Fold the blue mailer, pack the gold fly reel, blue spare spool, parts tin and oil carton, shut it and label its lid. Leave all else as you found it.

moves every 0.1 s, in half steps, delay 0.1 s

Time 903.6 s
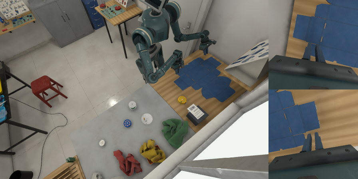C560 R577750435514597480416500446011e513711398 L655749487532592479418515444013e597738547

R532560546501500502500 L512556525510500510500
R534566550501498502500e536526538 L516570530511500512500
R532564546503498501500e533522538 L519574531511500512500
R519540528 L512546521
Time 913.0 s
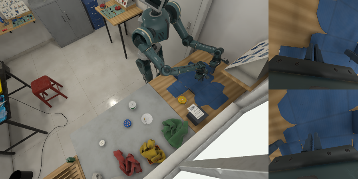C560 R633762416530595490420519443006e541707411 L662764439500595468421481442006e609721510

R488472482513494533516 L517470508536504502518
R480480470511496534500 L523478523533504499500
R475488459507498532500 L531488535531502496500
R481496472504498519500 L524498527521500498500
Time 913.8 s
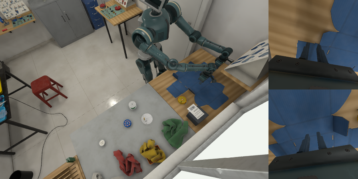C560 R628756408500600500419500441024e553696416 L669759445500600500419500441024e619703500

R482496491490502492500e466510460 L499508498494500495500
R464492483481500486500 L496514498486500490500
R450490481477500484493 L494518495482502488493
R445488480473502482500 L494520495481502486500
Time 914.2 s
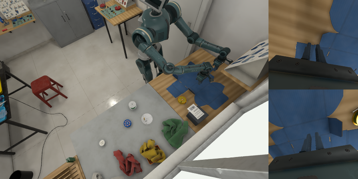C560 R622755406507599490419500441010e545698408 L669761444505600492419500442013e617709504

R436490474475502481494 L495522496480500485496
R422496461480500485500 L494524495477500484500
R418508452487500492500 L492530491480502485495
R430534454495500496500 L486548490488502489500
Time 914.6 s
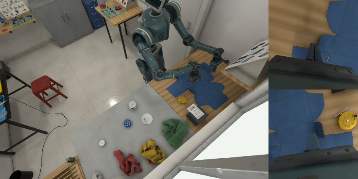C560 R607754399519594473418500442000e525702396 L667766443516596477419500442000e610721511

R452544465501500497500 L486554490494500495500
R490530492505500494500e475506495 L491532494496500498500
R522510514510500486500e496504501
R537502526515500480500
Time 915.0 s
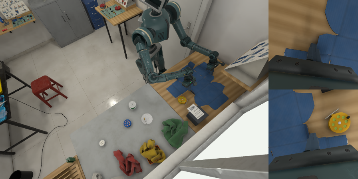C560 R600761394524594475418505442000e513704393 L665774441520594472418500442000e606726514

R539504529517500476500
R538506527517502476500
R538510527514502478500
R538518527512500482500
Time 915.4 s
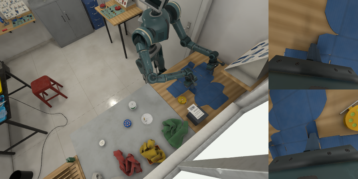C560 R608762400540591486421526445000e512707394 L665774441520594472418500442000e606726514

R538524527508498487500
R533528523
R529526521
R522524519
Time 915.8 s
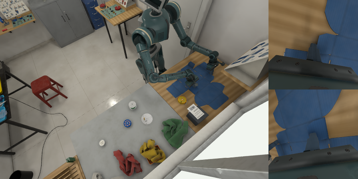C560 R616768405546588491423534446000e515711398 L665774441520594472418500442000e606726514

R516520513
R509516506
R504512502
R501512502
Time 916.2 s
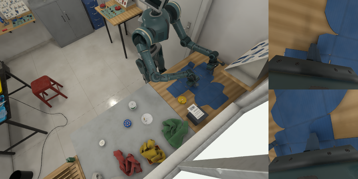C560 R619771408546588491423534446000e520713401 L665774441520594472418500442000e606726514

R500512500
hold
hold
L499502496
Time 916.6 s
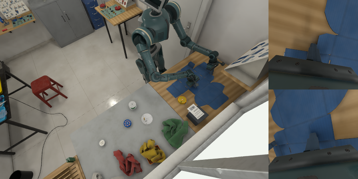C560 R619772408547588491424535446000e520714402 L665774441520594472418500442000e606726514

L497500492
L494492492
L493484493
L490478490
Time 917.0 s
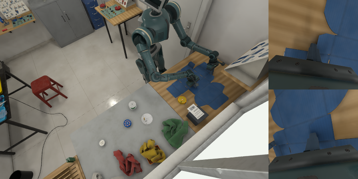C560 R619772408547588490424535446000e520714402 L665772441520594472418501442000e606726514

L488474489
L483474485
L478476481499500503500
L473480478496500508500
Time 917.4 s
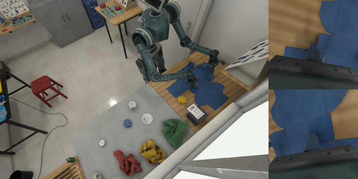C560 R619772408547588490424535446000e520714402 L662767439520594472418500442000e605726513

L466486475490500514500
L461498471485500520500
L460504469483500524500
L461508471483500524500
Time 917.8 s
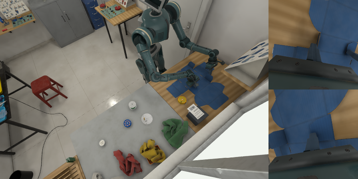C560 R619772408547588491424535446000e520714402 L654764433509593464419486443000e603726511

L461510471484500523500
L464518472488500518500
L464522472492500513500
L466526475495500506500
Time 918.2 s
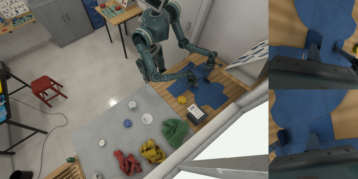C560 R619772408547588490424535446000e520714402 L645767427495589455423468445000e600726509

L470528477
L475528481
L481522486
L489516491
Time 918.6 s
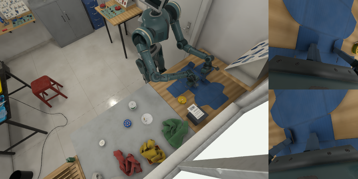C560 R619772408547588491424535446000e520714402 L639773423494588453423466446000e596727507

R497502499499500503500 L499506498502500499500
R484472491496500515500e509476484 L516476509512500492500
R473442482493498524510e516458474 L530448519521502485510
R478438479499496530508 L530444516527504489508
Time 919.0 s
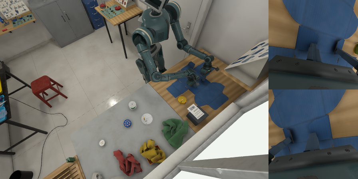C560 R617768406540591488421528445000e520712401 L640770423497591459422472444000e596726506

R486456483508496533509 L521458510532504497512
R490466485513496533500 L518468505533504502500
R488470482514496531512 L517470508533504502512
R480478470513496533500 L526478524533504499500
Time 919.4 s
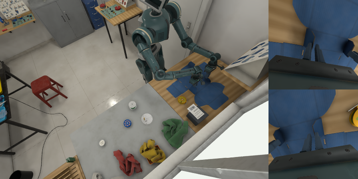C560 R613759403518598495419512443016e527703398 L645761425499598481419488442016e603717499

R475488459509498530500 L534490535531502496500
R482496471504498519500 L525498526519500496500
hold
R499500498
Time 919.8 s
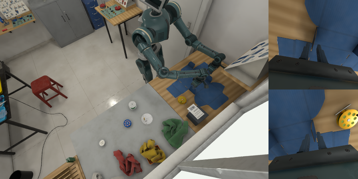C560 R610756396500600500419500442024e534698399 L650759431500600499418500442023e609706494

hold
L500500500
R500502500
R500516500500502500500 L500504500
R500534500500502500491 L500508500
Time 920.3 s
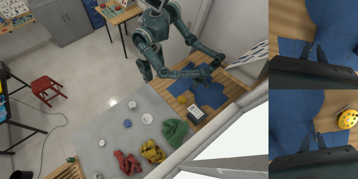C560 R610756396500600500419500442024e534698399 L650759431501600499418500442023e609706494

R499542498 L499510498
R496538498500500500482 L497510499
R496524498 L498510501
R496510498 L500510500
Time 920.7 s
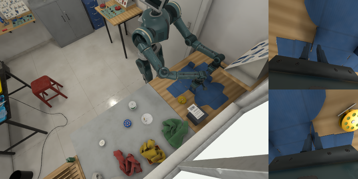C560 R609764396500600500418500443006e534701401 L650761431501600499418500442023e609706494

L500510500500502500500
R497504499497500499500 L500510500
R496500501488502493500 L500510500
R493496505478502486500 L500510500
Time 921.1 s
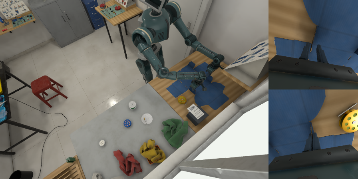C560 R609764396501600500418500443002e534702401 L650763431501600499418500443023e609707494

R491494508472500480500e458504478 L499510498
R491494511469500480500e462502480 L499510498500500500490
R491494511470500481500 L500506500
R491496511472500480500
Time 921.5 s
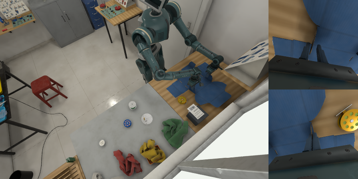C560 R607763398513597481418500443002e526702397 L650765431501600499418500443022e608707494

R492496513472500480500
R490496514472500480500
R494498509481500486500
R498502504
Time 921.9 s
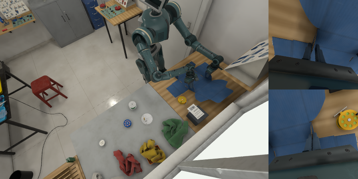C560 R606761400527588462418500443002e521705396 L650765431501600499418500443013e608707494

hold
L500500500500500500486
hold
hold
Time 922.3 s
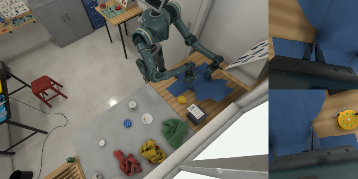C560 R605761401528587459418500443002e520705396 L650765431501600499418500443011e608707494

hold
R500502500500500500512
hold
hold
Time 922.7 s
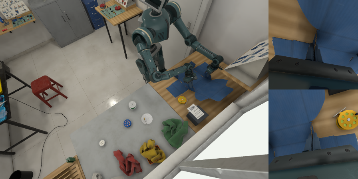C560 R605761401528587459418500443006e520705396 L650765431501600499418500443002e608707494

hold
R497498502499500498511
R487490516500500500500
R474482537502500503505
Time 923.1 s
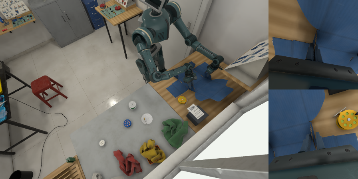C560 R605761401529587459418500443023e520705396 L650765431500600500418500443002e609706494

R460486559505500504500e489502498
R448500577509500506503e487510502
R441506584510500508500e487518506
R439508585509500506500e490522510 L502502499
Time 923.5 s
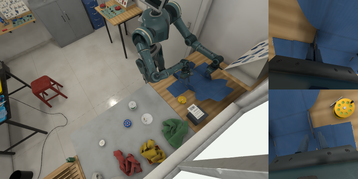C560 R597759413526589463418500443031e517706396 L650765431500600500418500443002e609706494

R441506584505500504500e493524515
R444506584e497528521
R443508587499500498500e502532528
R446508580495500496500e506534530
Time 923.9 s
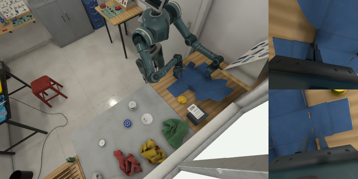C560 R583761432524591466418500443031e516712399 L650765431500600500418500443002e609706494

R466504550
R488500518
hold
hold
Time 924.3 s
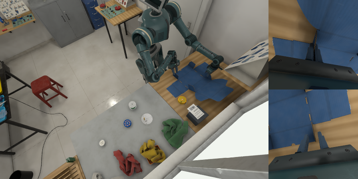C560 R576762443526590464418500443031e516717403 L650765431500600500418500443002e609706494

R505518497500502500484
R509530492
R505522494
hold
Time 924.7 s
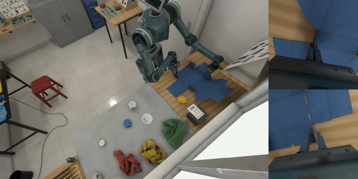C560 R577765442525590464417500444019e516718404 L650765431500600500418500443002e609706494

hold
R500500500500500500486
hold
hold
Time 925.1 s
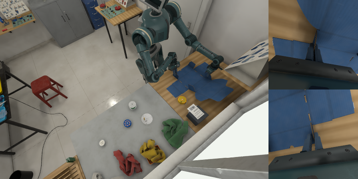C560 R577766442525590464417500444006e516718404 L650765431500600500418500443002e609706494

hold
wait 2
R502500499501500502500
R504494495514500510500
R508490490526500516500
